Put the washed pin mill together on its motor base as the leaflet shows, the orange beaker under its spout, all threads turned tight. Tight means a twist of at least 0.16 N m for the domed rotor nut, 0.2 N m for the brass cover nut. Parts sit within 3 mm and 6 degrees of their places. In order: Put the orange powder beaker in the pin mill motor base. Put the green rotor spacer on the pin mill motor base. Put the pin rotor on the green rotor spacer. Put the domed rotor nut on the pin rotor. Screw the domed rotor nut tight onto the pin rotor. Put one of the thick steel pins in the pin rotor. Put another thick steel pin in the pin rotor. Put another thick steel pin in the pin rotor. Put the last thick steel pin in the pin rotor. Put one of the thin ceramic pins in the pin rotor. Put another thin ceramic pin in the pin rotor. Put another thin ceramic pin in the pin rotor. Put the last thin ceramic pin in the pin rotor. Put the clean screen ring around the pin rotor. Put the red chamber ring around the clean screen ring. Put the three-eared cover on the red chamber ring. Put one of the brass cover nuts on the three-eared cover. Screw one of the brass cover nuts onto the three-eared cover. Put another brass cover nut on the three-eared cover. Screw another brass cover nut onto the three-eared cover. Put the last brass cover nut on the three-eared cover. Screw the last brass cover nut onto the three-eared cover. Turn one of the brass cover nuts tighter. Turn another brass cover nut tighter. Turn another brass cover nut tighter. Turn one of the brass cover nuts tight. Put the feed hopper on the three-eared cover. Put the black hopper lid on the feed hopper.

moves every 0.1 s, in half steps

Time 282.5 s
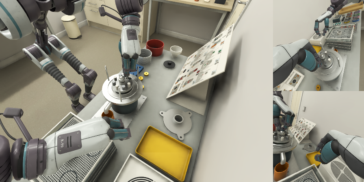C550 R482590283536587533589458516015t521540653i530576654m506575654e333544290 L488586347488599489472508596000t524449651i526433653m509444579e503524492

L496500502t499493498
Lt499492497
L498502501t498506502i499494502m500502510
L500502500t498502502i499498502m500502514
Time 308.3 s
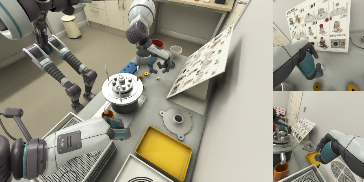C550 R482590283536587533589458516015t521540653i530576654m506575654e333544290 L532622385509597477401507492013t524466633i526420635m509446593e507554511

L510494504493538503500t500498500i500499500e493500560
L511496506495538504500m500500501
L512498508495538504500
L513496505493538505500
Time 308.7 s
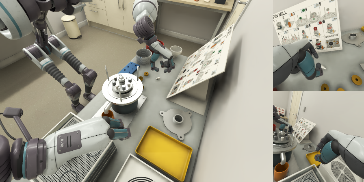C550 R481590283536587533589458516015t521540653i530576654m506575654e333544290 L534621386498596473403505522011t524464633i526419635m509446593e506554522

L513496505493538505500
L513496505495538504500e492494538
L513496505495538504500e494492527
L514494503496538506500e495494519
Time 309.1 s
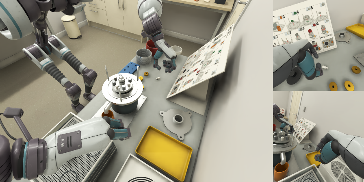C550 R481590283536587533589458516015t521540653i530576654m506575654e333544290 L536620387488595472412503548011t524464633i526419635m509446593e504553529

L514496503496538506500e497496512
L514496503496538506500e498498510
L514496503496538506500e500504500
L516496502496536506500e501512497
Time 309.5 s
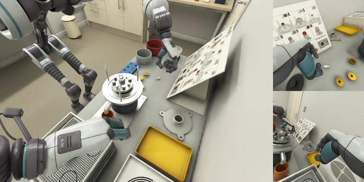C550 R481590283536587533589458516015t521540653i530576654m506575654e333544290 L538619388477594475429501570011t524464633i526419635m509446593e504553531

L513496501496534506500e502518490
L512498502498530505500
L512494502499524503500
L510496502499518503500
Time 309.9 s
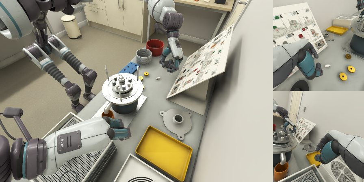C550 R482590283536587533589458516015t521540653i530576654m506575654e333543290 L540618388469593479446501584011t524464633i526419635m509446593e505557528

L505498502499512503500
L503498501
hold
hold
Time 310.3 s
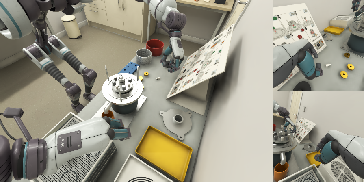C550 R481590283536587533589458516015t521540653i530576654m506575654e333543290 L541617388467592480450501587011t524464633i526419635m509446593e505558528

L500502500
L495506498495500504500
L488512497491500510500
L482518494485500517500
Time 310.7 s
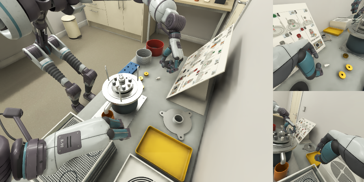C550 R481590283536587533589458516015t521540653i530576654m506575654e333543290 L540618388464591478450501587011t524464633i526419635m509446593e505561528

L480520493480500524500
L481524495477498527500
L482526494478498529500e490558513
L485526495480498526500
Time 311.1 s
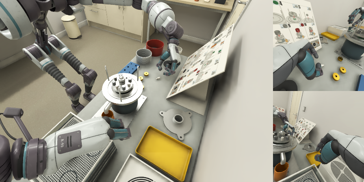C550 R482590284536587533589458516015t521540653i530576654m506575654e333544290 L534623386447577464449506586011t524464633i526419635m509446593e503572531

L488524497484498520500
L494526501
L497526499495500504500
L499516498499500503500
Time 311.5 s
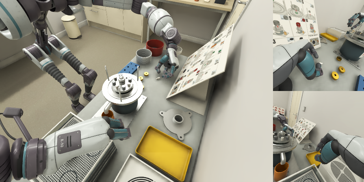C550 R481590283536587533589458516015t521540653i530576654m506575654e333544290 L533628385442570459448507585011t524464633i526419635m509446593e502580531

hold
hold
hold
L498502501
L495504498
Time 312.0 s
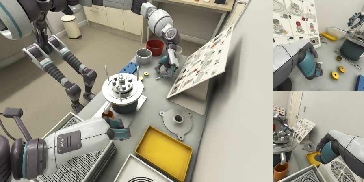C550 R481590283536587533589458516015t521540653i530576654m506575654e333544290 L533628385442570459448506585011t524464633i526419635m509446593e501580531

L494508496
L493508494
L492510497
L492508497
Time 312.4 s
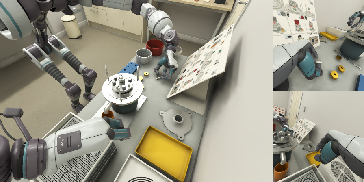C550 R481590283536587533589458516015t521540653i530576654m506575654e333544290 L531630384442571459448506585011t524464633i526419635m509446593e501581531

L495508498
L497508497
L497508499
L499506498
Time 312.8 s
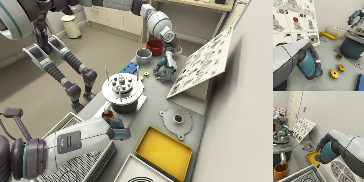C550 R482590283536587533589458516015t521540653i530576654m506575654e333544290 L531632384442570459448506585011t524464633i526419635m509446593e501582530

L500504500
L500504500
L500506500
L500506500
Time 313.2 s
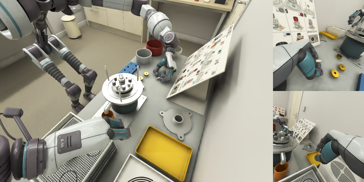C550 R481590283536587533589458516015t521540653i530576654m506575654e333544290 L531633384442570459448506585011t525464633i526419635m509446593e501583530

L500500500
hold
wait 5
L500500500500502500500t499497500i500504500
L500500500500504500500t499496500i500505500
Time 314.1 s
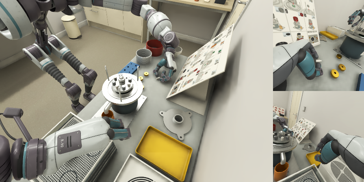C550 R481590283536587533589458516015t521540653i530576654m506575654e333544290 L531632384442570459448506585011t525464633i526419635m509446593e501583530

L500500500500504500500t500496500i501505500
Li500505500
Lt500498500i500505500
Lt500498500i501505500
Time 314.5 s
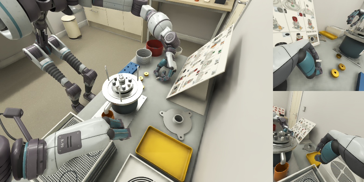C550 R482590283536587533589458516015t521540653i530576654m506575654e333544290 L531632384441571461450506586003t524459633i527426635m509446593e501583529

Lt500497500i501505500
Lt500496500i501505500
Lt500496500i500505500
Lt500500499i500501499
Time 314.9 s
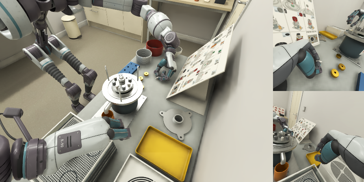C550 R481590283536587533589458516015t521540653i530576654m506575654e333544290 L531632384441571461450506586000t524457633i528431636m509446593e501583529

Lt500498498i500503497m500500497
Lt501495497i501505496m500501496
Lm500501496
L500496500t501492497i501507496m500500496
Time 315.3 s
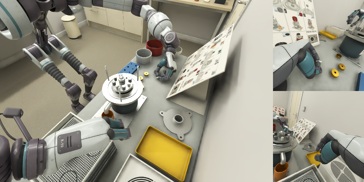C550 R481590283536587533589458516015t521540653i530576654m506575654e333544290 L531632384441571461450506586000t524457633i527431635m509447589e501583529

L500490500t501495498i501505497m500500496
L500486500t501496498i501504497m500500496
L500486500m500500496
L500486500i501504498m500500496
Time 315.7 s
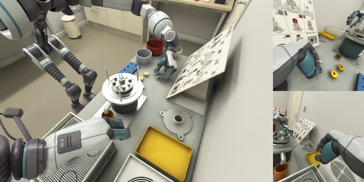C550 R481590283536587533589458516015t521540653i530576654m506575654e333544290 L531630384441571460450506586000t524457633i527431635m509446584e501582530

L500484500m500500496
L499484498
L499486498t500495499i501505498m500499498
L500490500
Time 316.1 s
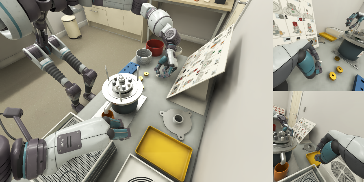C550 R481590283536587533589458516015t521540653i530576654m506575654e333544290 L531627384441571460450506586000t524457633i528431635m509446580e502581530

hold
Lm500499499
hold
hold
L491494499501500497500
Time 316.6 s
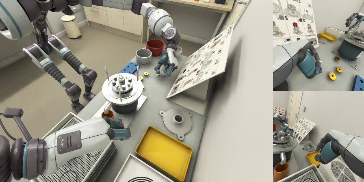C550 R482590283536587533589458516015t521540653i530576654m506575654e333544290 L531626384441571461450506586000t524457633i528431636m509444579e502581530

L478484500501502493500
L470474502506502484500
L468468503512502477500e507438512
L470464500513504470500t501495497i501506496e509422507
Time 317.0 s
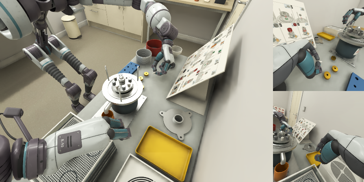C550 R482590284536587533589458516015t521540653i530576654m506575654e333544290 L525621384450580466452508587000t524457633i528431636m509444579e502573533

L471466497516504467500t501493497i501507496e508422503
L471468497516504465500t501492496i501508495
L471466497516504465500t501491496i501509495
L471468499516504465500t502490495i502510494
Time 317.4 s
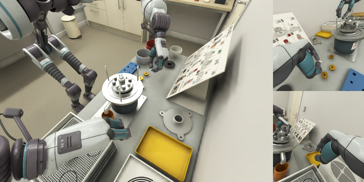C550 R482590283536587533589458516015t521540653i530576654m506575654e333544290 L520615384471593476456509589000t524457633i527431636m509444579e504558533

L471468499517504464500t501489495i502511494
L471470499517504464500
L471468497516504465500
L469472498516504465500t502489495e501452478
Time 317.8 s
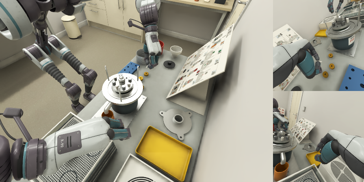C550 R481590283536587533589458516015t521540653i530576654m506575654e333544290 L514609385495599488461510592000t524457633i527431636m509444579e504548530

L469472498515504463500e501454478
L467472499515504463500e501458471
L467474499514504466500e502464473
L467472499513506464500e500464465
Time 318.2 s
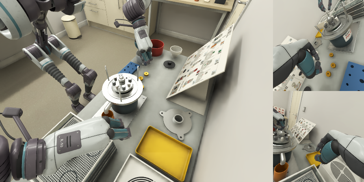C550 R482589283536587533589457516015t521540653i530576654m506575654e333543290 L510603385518598496465510593000t524457633i527431636m509444579e504539525

L465480500515504463500e502466464
L464476498513504464500
L462480499513504464500
L461484501513504464500
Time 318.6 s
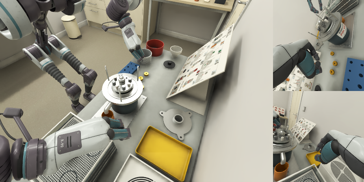C550 R481590283536587533589458516015t521540653i530576654m506575654e333544290 L502599385546589505472510595000t524457633i527431636m509444579e504532517

L461486499513504464500
L459490500513504464500e497466436
L459496500513504464500e494466431
L457500501513504464500
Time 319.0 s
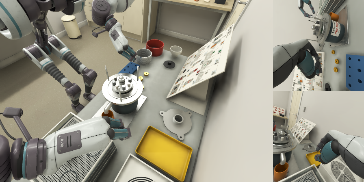C550 R481590283536587533589458516015t521540653i530576654m506575654e333543290 L495596386568573510477508597000t524457633i527431636m509444579e504526505

L457508501513504464500
L459510500512504462500
L460518502511502465500
L461524501509502470500e489496413
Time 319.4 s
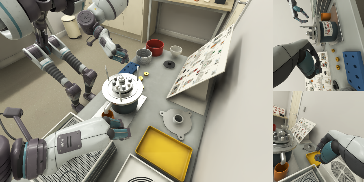C550 R481590283536587533589458516015t521540653i530576654m506575654e333544290 L487598386584552513481506598000t524457633i527431636m509444579e503524489

L461532501507502475500e488504416
L472534501505502485500e491510439
L486532502502500495500t501491496i502510494e499520468
L496520502t501490495i502511493e501514487
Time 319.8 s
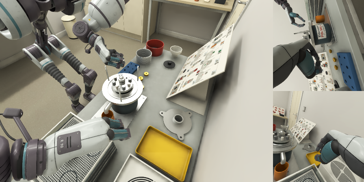C550 R481590283536587533589458516015t521540653i530576654m506575654e333544290 L483604386589544514482505598000t524457633i527431636m509444579e501526476

Lt501493497i502508495e500508496
L500502500502500499500t501495498i501506497
hold
hold
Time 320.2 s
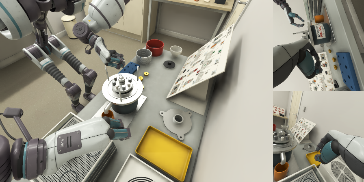C550 R481590283536587533589458516015t521540653i530576654m506575654e333544290 L483604386589543514482504598000t524457633i527431636m509444579e501526476

L500508500
L500520500
L500532500
L500538500e503522488
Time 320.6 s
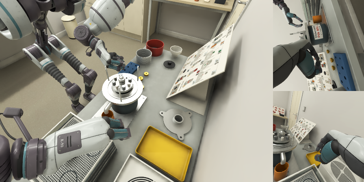C550 R481590283536587533589458516015t521540653i530576654m506575654e333544290 L483608386589543514482504598000t524457633i527431636m509444579e502529475

L500538500e503522488
L500538500e500526485
L500540500e500528485
L500538500e502526488
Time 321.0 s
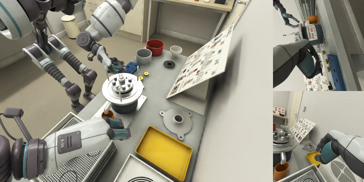C550 R481590283536587533589458516015t521540653i530576654m506575654e333544290 L483617386589543514482504598000t524457633i527431636m509444579e502535471

L500534500e499522487
L498530501
L499518498
hold
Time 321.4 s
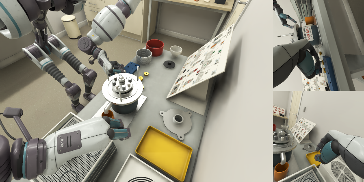C550 R481590283536587533589458516015t521540653i530576654m506575654e333543290 L483623386589543514482504598000t524457633i527431636m509444579e502539469

L500502500
hold
hold
L501500502499500503500t500496498
L500500500497500508500i501505497
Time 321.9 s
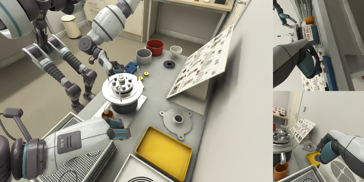C550 R481590283536587533589458516015t521540653i530576654m506575654e333543290 L483623386588545514482504598000t524457633i527431636m509444579e502539470

L502498499495500515500
L502498499496500521500
L504498500496500526500
L504500500496500526500t501497499i501504497m500500501e512496554
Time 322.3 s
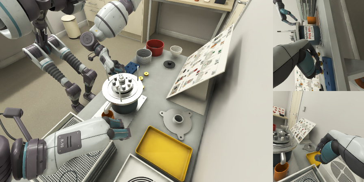C550 R481590283536587533589458516015t521540653i530576654m506575654e333543290 L483623386582556513481505598000t524457633i527431636m509444579e504540478

L503500501494500522500t501496499i501505497
L502500499496500517500
L502498499498500510500i501504498
Lm500500501
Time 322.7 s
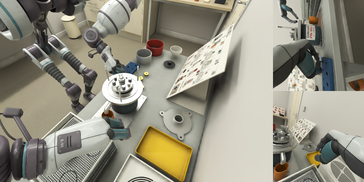C550 R481590283536587533589458516015t521540653i530576654m506575654e333544290 L483624386574566511481505598000t524457634i528431636m509444580e506539485

Lt500497498
hold
hold
hold
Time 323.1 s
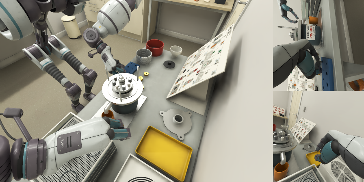C550 R481590283536587533589458516015t521540653i530576654m506575654e333544290 L483624386574566511481505598000t524457633i528432636m509444580e506540485

L502502499
hold
L502504499
hold
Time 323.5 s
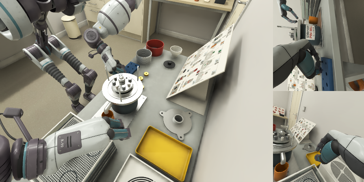C550 R481590283536587533589458516015t521540653i530576654m506575654e333544290 L483624386574566511481505598000t524457633i528432636m509444580e506540485

L500504500
hold
L500502500
L500502500
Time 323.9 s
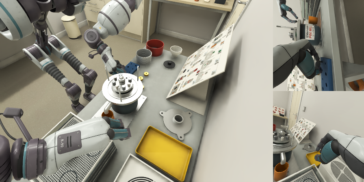C550 R481590283536587533589458516015t521540653i530576654m506575654e333544290 L483625386574566511481505598000t524457633i528432636m509444580e506540485

L500504500
hold
L500502500
L500504500
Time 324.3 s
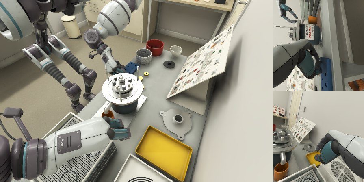C550 R481590283536587533589458516015t521540653i530576654m506575654e333544290 L483625386574566511481505598000t524457633i528432636m509444580e506541485

hold
L500504500
L500504500
L500504500
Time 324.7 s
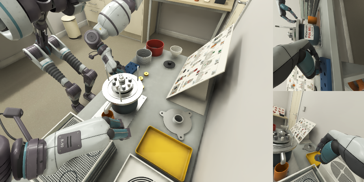C550 R481590283536587533589458516015t521540653i530576654m506575654e333544290 L483626386574566511481505598000t524457633i528432636m509444580e506541485

hold
L500504500
hold
Lt501496499
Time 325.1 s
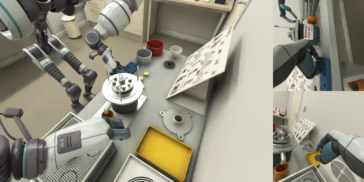C550 R481590283536587533589458516015t521540653i530576654m506575654e333544290 L483627386574566511481505598000t524457633i528432636m509444580e506542485

Lt501497499
hold
hold
L500498500e499490498
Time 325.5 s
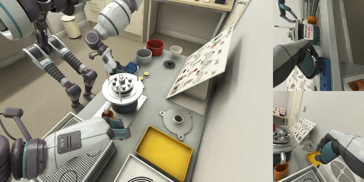C550 R481590283536587533589458516015t521540653i530576654m506575654e333544290 L483627386574566511481505598000t524457633i528432636m509444580e506542485

L500496500
L498496501502500495500
L498498501502500490500
L498502501503500486500
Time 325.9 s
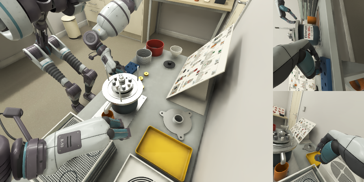C550 R481590283536587533589458516015t521540653i530576654m506575654e333544290 L483626386577563512481505598000t524457633i528432636m509444580e505541483

L498502501503500481500
L498502501504500483500
L498500501503500488500
hold
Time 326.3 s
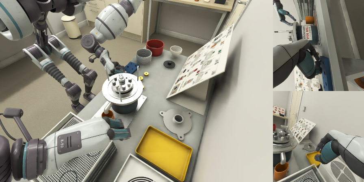C550 R481590283536587533589458516015t521540653i530576654m506575654e333544290 L483626386583554513482504598000t524457633i528432636m509444580e504541477

hold
L500500500
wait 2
L499500498
L500500496
